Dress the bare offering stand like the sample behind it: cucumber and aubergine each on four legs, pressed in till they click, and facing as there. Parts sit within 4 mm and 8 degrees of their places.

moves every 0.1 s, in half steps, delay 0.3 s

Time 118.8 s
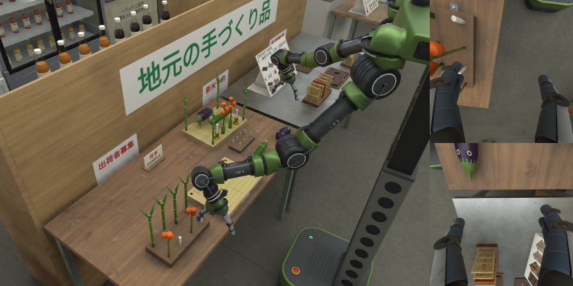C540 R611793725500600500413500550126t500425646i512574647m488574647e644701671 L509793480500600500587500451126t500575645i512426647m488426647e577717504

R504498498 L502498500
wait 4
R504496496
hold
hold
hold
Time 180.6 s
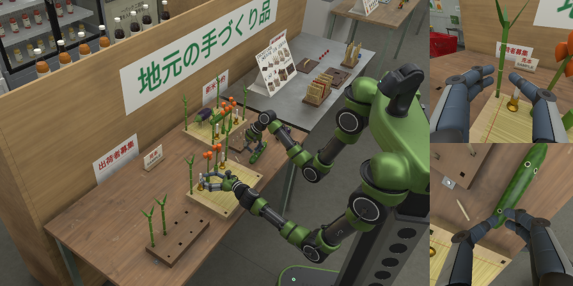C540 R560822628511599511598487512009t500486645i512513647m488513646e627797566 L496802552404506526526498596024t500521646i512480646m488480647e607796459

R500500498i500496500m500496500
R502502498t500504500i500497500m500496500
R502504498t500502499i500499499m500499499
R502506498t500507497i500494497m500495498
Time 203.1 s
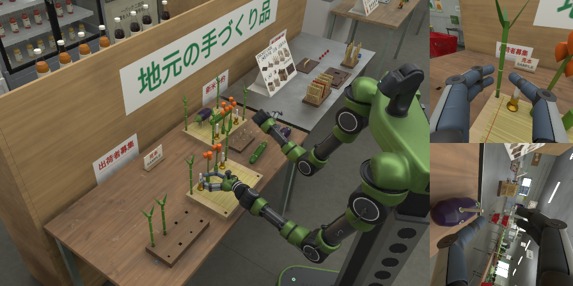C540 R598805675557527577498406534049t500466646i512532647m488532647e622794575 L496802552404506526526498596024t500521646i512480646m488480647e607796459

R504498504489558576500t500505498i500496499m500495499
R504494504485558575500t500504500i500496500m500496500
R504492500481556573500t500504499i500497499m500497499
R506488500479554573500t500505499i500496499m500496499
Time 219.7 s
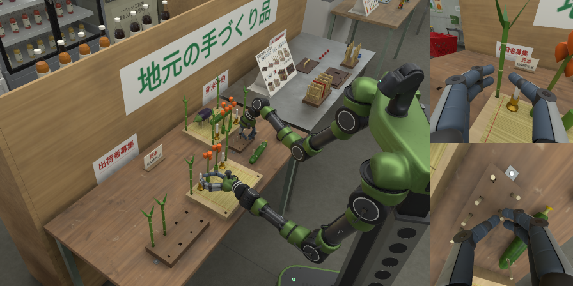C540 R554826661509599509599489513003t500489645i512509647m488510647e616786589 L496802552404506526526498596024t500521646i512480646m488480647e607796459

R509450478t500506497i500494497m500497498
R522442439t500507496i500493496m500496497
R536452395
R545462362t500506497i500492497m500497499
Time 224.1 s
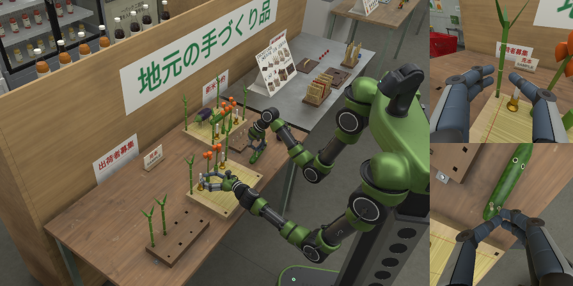C540 R564817625514598511598485512000t500494644i512504646m488505646e628797566 L496802552404506526526498596024t500521646i512480646m488480647e607796459

R502514496t500499501i500500501m500501501
R504522496i500499500
R506528494
R506528494i500501501
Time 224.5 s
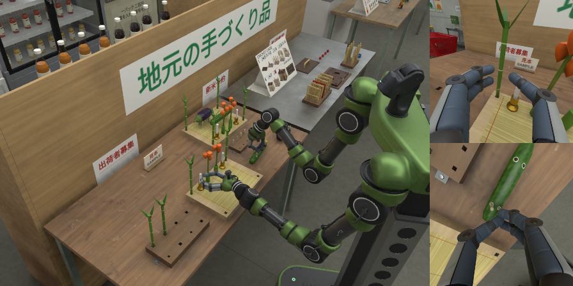C540 R564818625514598511598485512000t500495644i512502645m488504646e628797565 L496802551404506526526498596024t500521646i512480646m488480647e607796459

R506526496t500505498i500498501m500496499
R504524496498500498500t500511495i500494499m500492496
Rt500514493i500491498m500490495
hold
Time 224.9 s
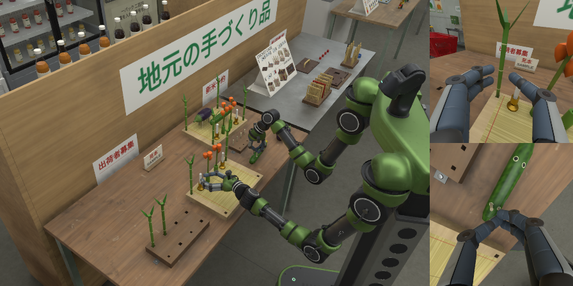C540 R565819625513598512598485512000t500494645i512501643m488504646e629798564 L497802551404506526526498596024t500521646i512480646m488480647e607796459

hold
R504516498
R502504500
R500494500t500510495i500494499m500495497
R498484502t500500498i500503501m500503499
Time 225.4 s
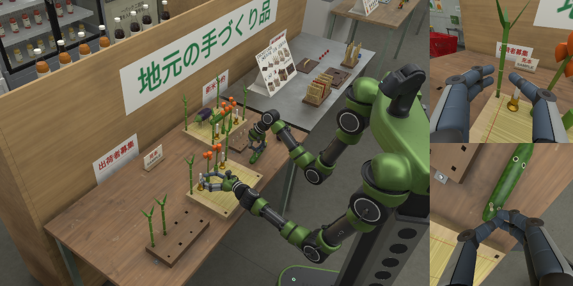C540 R565819625513598513598485512000t500496644i512501643m488502645e629798564 L497802551404506526526498596024t500521646i512480646m488480647e607796459

R499480514t500491501i500511502m500510501
R499478534498500502500t500489502i500512502m500511502
R496486566m500509502
R492496598498500504500
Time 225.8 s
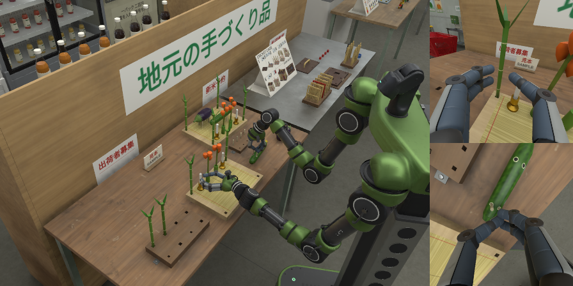C540 R564818625514598512598484512000t500495643i512503645m488504645e628798565 L496802552404507526526498596024t500521646i512480646m488480647e607796459

R488506624
R487510637498500504500
R487510639498500504500
R487508635500500506500
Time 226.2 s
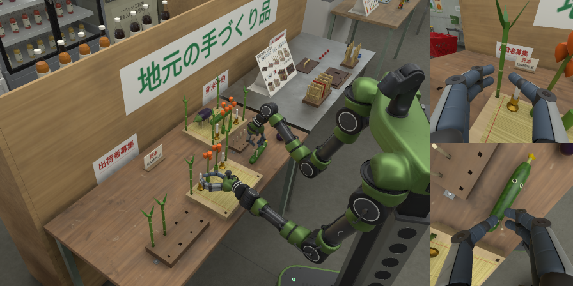C540 R563816637513599510598486512011t500485646i512513647m488513647e624795572 L496802551404506526526498596024t500521646i512480646m488480647e607796459

R490516612500500504500
R495528582
R498538548
R499542520502500502500
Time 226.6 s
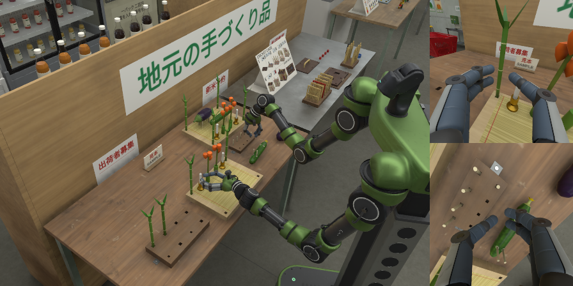C540 R561818661511599509599488512011t500485646i512514647m488514647e618788587 L496802552404506526526498596024t500521646i512480646m488480647e607796459

R500532504
hold
R502504498
hold
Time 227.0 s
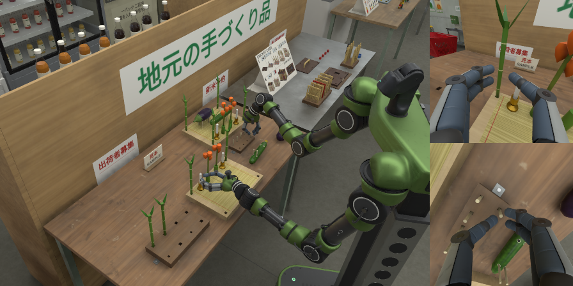C540 R560825669510599509599489512011t500485646i512514647m488514647e616783594 L496802552404506526526498596024t500521646i512480646m488480647e608796459

hold
Rt500505500i500495500m500495500
R502496498
Rt500505500i500495500m500495500
Rt500505500i500494500m500495500
Rt500505500i500495500m500495500
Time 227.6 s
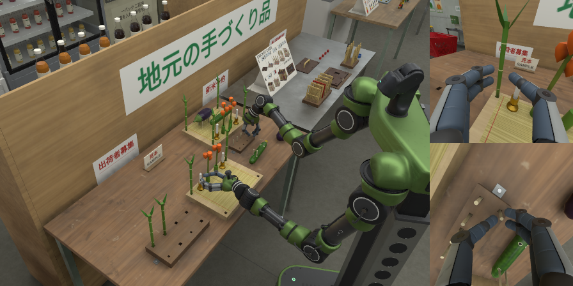C540 R560826669510599509599489512010t500486646i512513647m488513647e617784594 L496802552404506526526498596024t500521646i512480646m488480647e607796459

R502492498t500503499i500498499m500498499
R502474496t500505497i500495497m500497498
R506454488t500507495i500493496m500496497
R523446459t500507496
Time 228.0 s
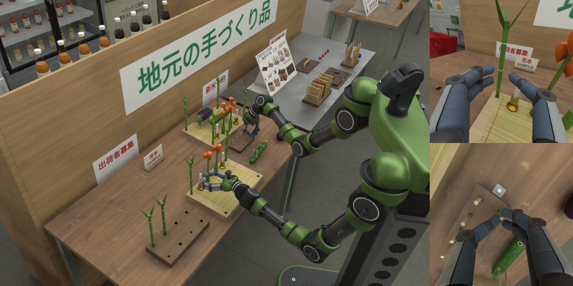C540 R560826669510599509599489512000t500492646i512508648m488507647e617784594 L496802552404506526526498596024t500521646i512480646m488480647e607796459

R541450424i500492497m500496499
R556458398t500506498
R558466392
R549482410
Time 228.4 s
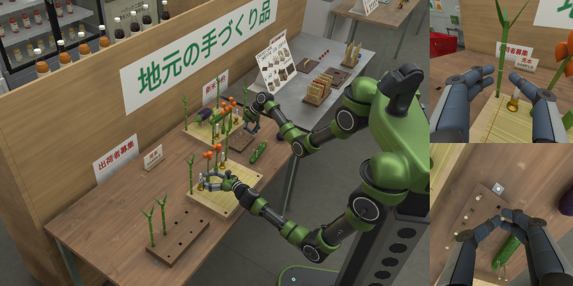C540 R561820668510599509599489512000t500494644i512508647m488504645e617784593 L496802552404506526526498596024t500521646i512480646m488480647e607796459

R534500435
R519506463
R509506484
hold
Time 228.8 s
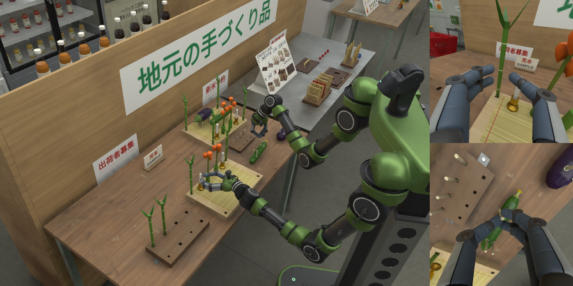C540 R570815651509599510599489512000t500494645i512508647m488503645e624792581 L496802551404506526526498596024t500521646i512480646m488480647e608796459

hold
hold
hold
R502502506502500498500i500491496
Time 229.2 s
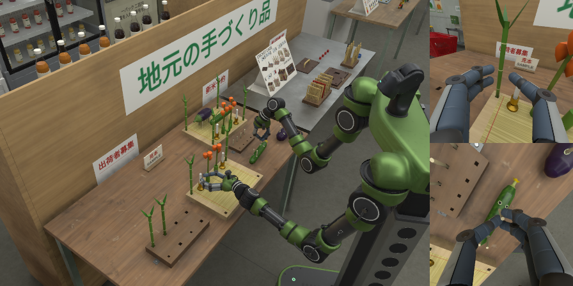C540 R572816647510599509599489512000t500494645i512508647m488503645e626794577 L496802552404506526526498596024t500521646i512480646m488480647e607796459

R502506512506500496500
R503510514
R502510510
R502510504
R502512500
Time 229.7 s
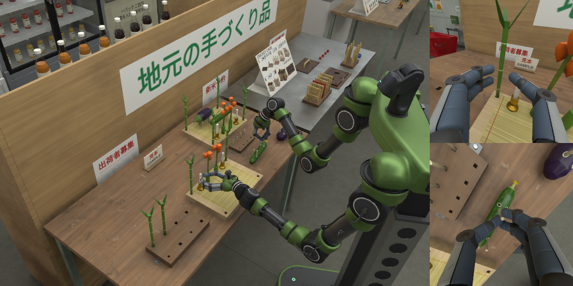C540 R572817648511599511598487512000t500494645i512508647m488503645e626794578 L496802552404506526526498596024t500521646i512480646m488480647e607796459

R502516498
R502518498t500504498i500493497m500498499
R500516498t500501499i500498499m500499499
R500512498t500499500i500501500m500501500
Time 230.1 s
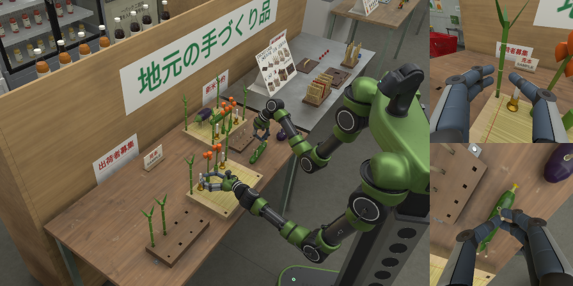C540 R572819649512599511598487512000t500493645i512508647m488503645e626794578 L496802552404506526526498596024t500521646i512480646m488480647e607796459

Rt500498500i500502500m500503500
R502502498t500497500i500503500m500504500
Rt500496500i500504500m500505500
hold
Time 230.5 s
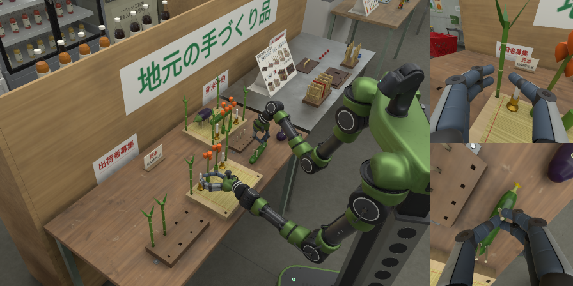C540 R572822649512599511598487512000t500492645i512509647m488503645e627794577 L496802552404506526526498596024t500521646i512480646m488480647e607796459

Rt500497500i500502500m500505501
Rm500504502
Rt500498501m500504502
R502492498m500503501
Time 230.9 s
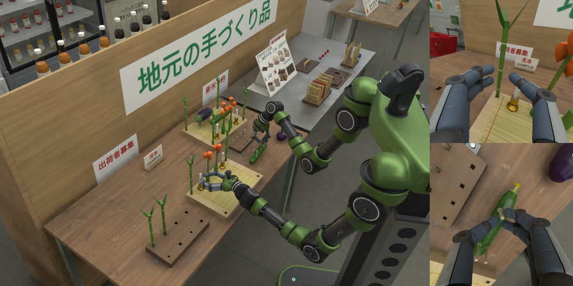C540 R572822649512599511598487512005t500488645i512513647m488508645e627794577 L496802552404506526526498596024t500521646i512480646m488480647e607796459

R502474498
R500460498t500505500i500494500m500495500
R500464498
Rt500506500i500494500
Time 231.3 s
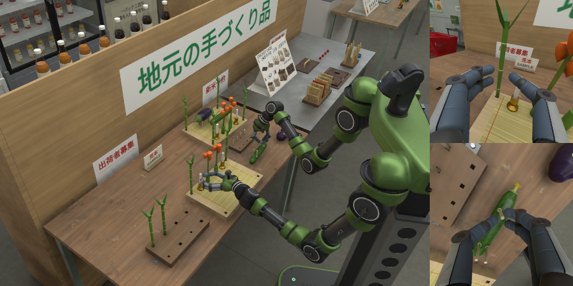C540 R572822649512599511598487512010t500486646i512513647m488512647e627794577 L496802552404506526526498596024t500521646i512480646m488480647e607796459

Rt500505500i500494500m500495500
Rt500503499i500497499m500497499
R502500498t500508496i500493497m500493497
R502502498t500513493i500489495m500489495
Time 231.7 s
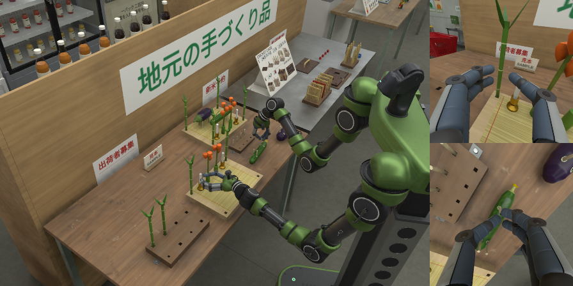C540 R572817649512599512598487512000t500491646i512507647m488508647e626793578 L496802552404506526526498596024t500521646i512480646m488480647e607796459

R502504498t500514493i500489495m500488495
R502504498t500506498i500495498m500494498
R502508498t500500501i500499500m500500501
R502512496i500499500
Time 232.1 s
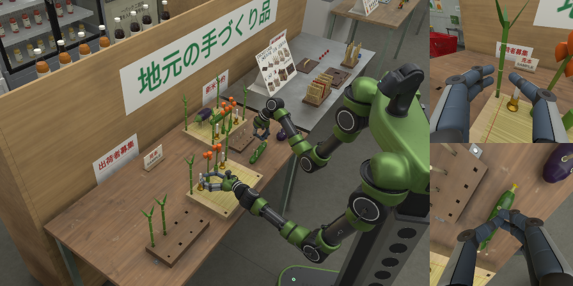C540 R572817650512599511598487512000t500496644i512503646m488503645e626793578 L496802552404506526526498596024t500521646i512480646m488480647e607796459

R504522494m500499500
R506528492
R506528494m500498499
Rt500509496i500496500m500493497
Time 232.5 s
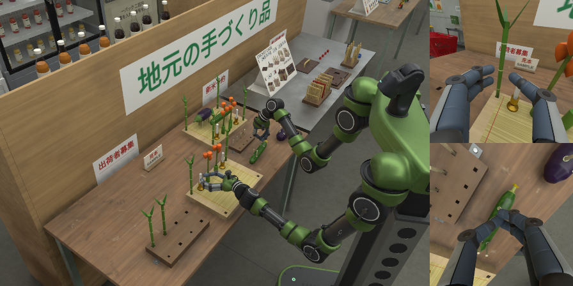C540 R572818650512599512598487512000t500495645i512502645m488504647e626794578 L496802551404506526526498596024t500521646i512480646m488480647e607796459

Rt500514492i500492497m500489494
Rt500515492m500489494
hold
Rt500513493
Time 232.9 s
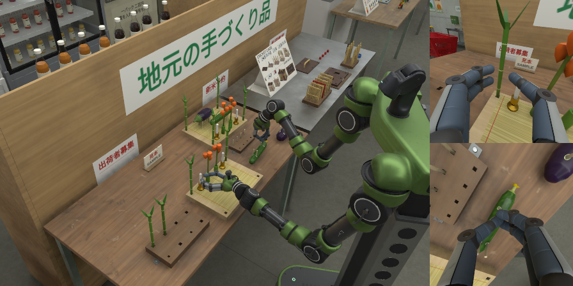C540 R572819649511599513599487512000t500495645i512501643m488502646e627794577 L497802551404506526526498596024t500521646i512480646m488480647e607796459

R504514498i500491498
R502502500
R502492500t500510495i500494499m500494497
R500484500t500500498i500503501m500503499
R488480508t500491501i500511502m500511501
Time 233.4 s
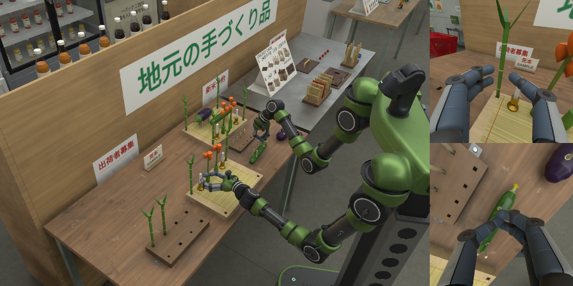C540 R572819649511599513598487512000t500496644i512501643m488501645e626794577 L497802551404506526526498596024t500521646i512480646m488480647e607796459

R473478519t500489502i500512502m500512501
R443486536498500502500
R418500553t500495501m500505501
R398508566496500504500
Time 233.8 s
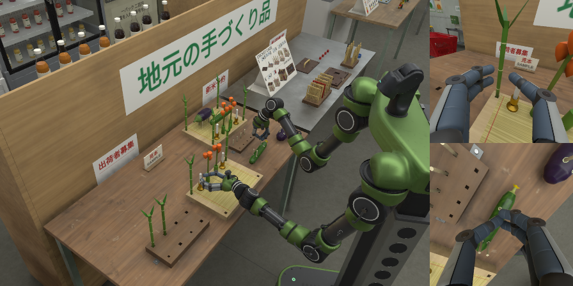C540 R571817650512599511598487512000t500492644i512507645m488507645e626793578 L496802552404506526526498596024t500521646i512480646m488480647e607796459

R390514570
R406522561498500504500
R432532544
R461540525
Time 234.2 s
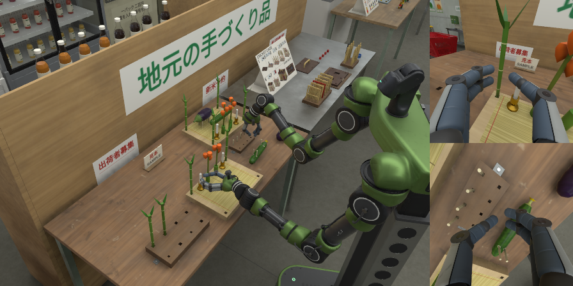C540 R557817659511599510599488512011t500485645i512514646m488514647e618787587 L496802552404506526526498596024t500521646i512480646m488480647e607796459

R482542511500498502500
R494530502
R500516498
hold
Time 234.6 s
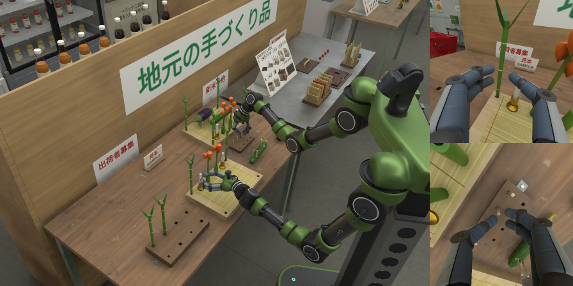C540 R546823667510599509599489512012t500485645i512514646m488514647e609779596 L496802552404506526526498596024t500521646i512480646m488480647e608796459

hold
R502498498
hold
Rt500505500i500495500m500495500
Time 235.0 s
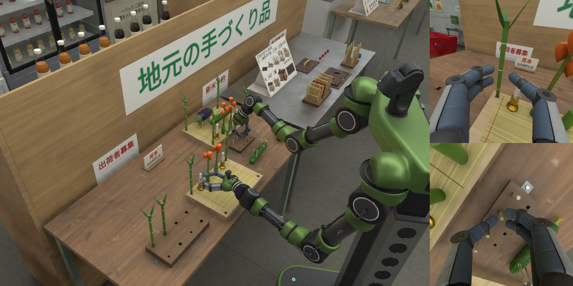C540 R545826667510599508599489513012t500485645i512514646m488514647e609779596 L496802552404506526526498596024t500521646i512480646m488480647e608796459

R502496498
R502494498t500505500m500495500
Rt500505500i500495500m500495500
Rt500505500i500495500m500495500
Rt500502500i500495500m500495500
R502490500t500502499i500498499m500499499
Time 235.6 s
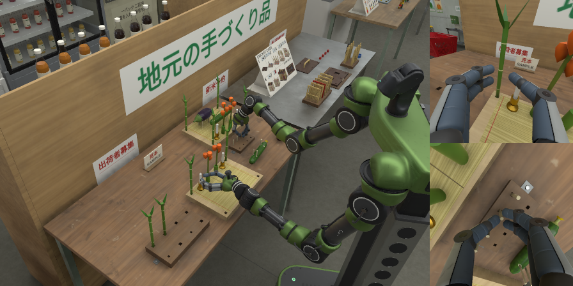C540 R545826667510599509599489513001t500491645i512509647m488509647e609779596 L496802552404506526526498596024t500521646i512480646m488480647e608796459

R502466498t500505497i500495497m500498498
R506438496t500508495i500494496m500496497
R517406485t500507496
R539396471t500507497i500492497
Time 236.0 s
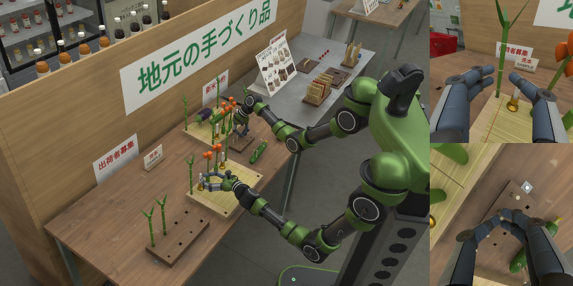C540 R545825668510599509599489513000t500492646i512508647m488505646e609779596 L496802552404506526526498596024t500521646i512480646m488480647e608796459

R570420445t500506498m500497499
R599454424
R615482410
R613498412
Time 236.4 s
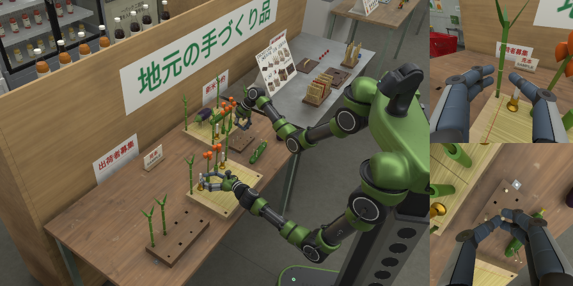C540 R549811665509599509599490513000t500494644i512508646m488503645e610779596 L496802552404506526526498596024t500521646i512480646m488480647e608796459

R593514427
R568530446
R541544469
R519548485
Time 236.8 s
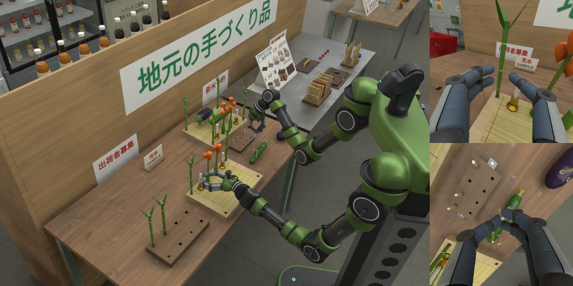C540 R566807651509599509599490513000t500494645i512508647m488503645e620789586 L497802552404506526526498596024t500521646i512480646m488480647e608796459

R506534494
R502518498
hold
hold
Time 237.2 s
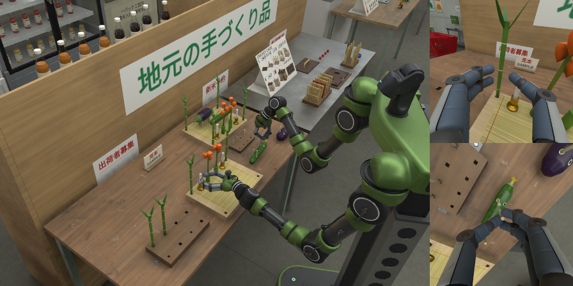C540 R573814646509599509599490513000t500494645i512508647m488503645e627794578 L496802552404506526526498596024t500521646i512480646m488480647e607796459

hold
R512502500506500500500
R522506503512500500500
R524508503
R518508501
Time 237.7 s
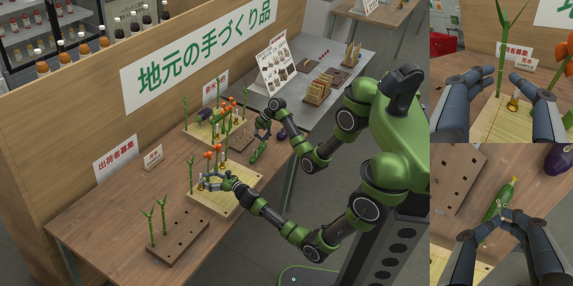C540 R573816646509599509599489513000t500494645i512508647m488503645e627794577 L496802552404506526526498596024t500521646i512480646m488480647e607796459

R510510502i500491496
R506512500
R504516498
R502518498t500504498i500493497m500498499
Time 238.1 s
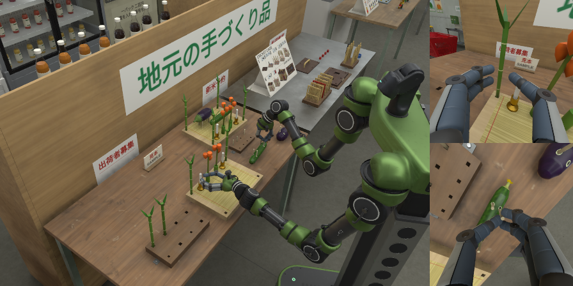C540 R576817647510599514599489512000t500494645i512508647m488503645e629795574 L496802552404506526526498596024t500521646i512480646m488480647e607796459

R502518498t500501499i500498499m500499499
R500512498t500499500i500501500m500501500
R502506498t500498500i500502500m500503500
Rt500497500i500503500m500504500
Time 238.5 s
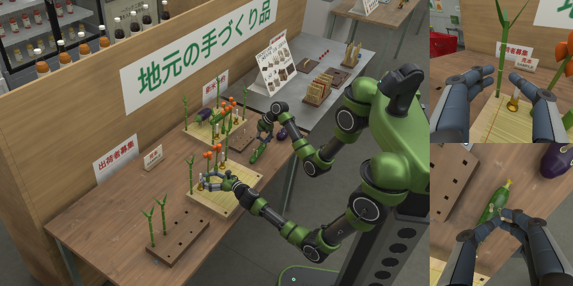C540 R577820647510599514599488512000t500493645i512508647m488503645e630796573 L496802552404506526526498596024t500521646i512480646m488480647e607796459

R502500498t500496500i500504500m500505500
hold
Rt500497500i500502500m500504501
Rm500504502
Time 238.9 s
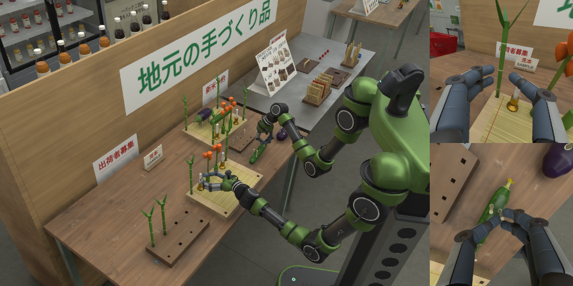C540 R577822647510599514599488512001t500490645i512511647m488506645e630796573 L496802552404506526526498596024t500521646i512480646m488480647e607796459

R500486498t500498501m500504502
R500468498m500503501
R500460498t500504501i500495500m500496501
R500470498t500505500m500495500
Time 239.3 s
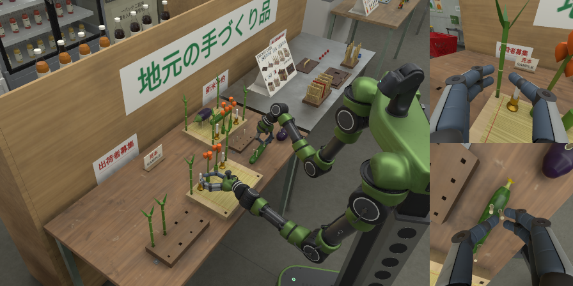C540 R577822647510599514599488512008t500487645i512513647m488511646e630796573 L496802552404506526526498596024t500521646i512480646m488480647e607796459

Rt500506500i500494500m500495500
R502494498t500506500i500494500m500495500
R502498498t500503499i500498499m500498499
Rt500508496i500494497m500493497
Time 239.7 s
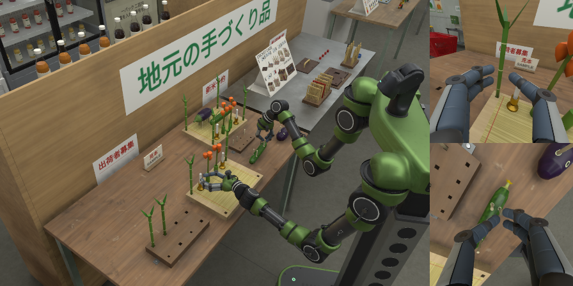C540 R576817647510599514599488512002t500490646i512510647m488508647e629795574 L496802552404506526526498596024t500521646i512480646m488480647e607796459

R502502498t500513493i500490495m500489495
R502504498t500515493i500488495m500487495
R502506498t500508497i500493498m500493498
R502508496t500500501i500499500m500499500
R504514494
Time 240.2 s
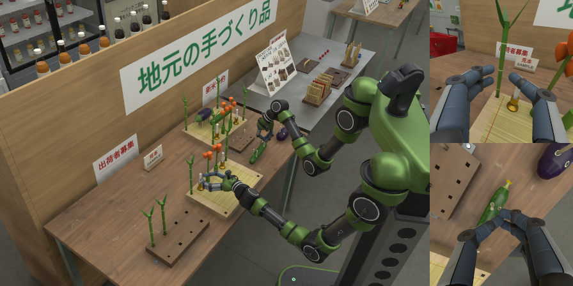C540 R576817647510599514599488512000t500497644i512504645m488503645e629795574 L496802552404506526526498596024t500521646i512480646m488480647e607796459

R504524492
R506528492t500501499i500500501
Rt500507497i500497500m500494498
Rt500513493i500493498m500489495
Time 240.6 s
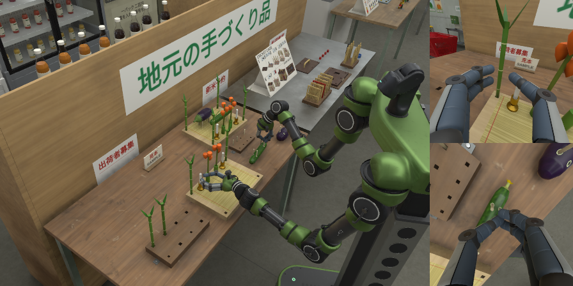C540 R576818647510599514599489512000t500496645i512503645m488504646e629796574 L496802552404506526526498596024t500521646i512480646m488480647e607796459

R504522498t500515492i500493498m500488494
hold
Rm500490495
hold
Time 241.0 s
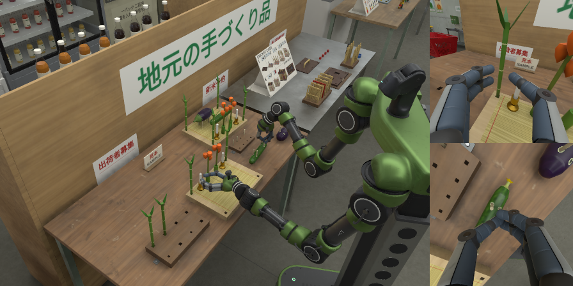C540 R577819646509598515599489512000t500496645i512501643m488502646e630796573 L497802551404506526526498596024t500521646i512480646m488480647e607796459

R504510498
R502498500t500513493m500491495
R500488502t500504496i500501501m500499498
R500480502498502500500t500485501i500518504m500517501
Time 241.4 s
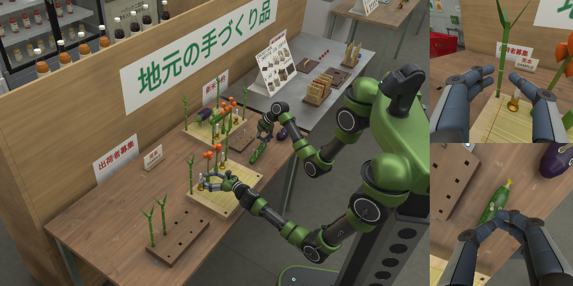C540 R577819647509598515599489512000t500496644i512501642m488501645e630796573 L497802551404506526526498596024t500521646i512480646m488480647e607796459

R498482498498512502500t500475502i500531503m500528501
R496486494496524506500t500471503m500525502
R492494490494542510500t500479501i500520501m500521501
R488498490490558512500i500509500
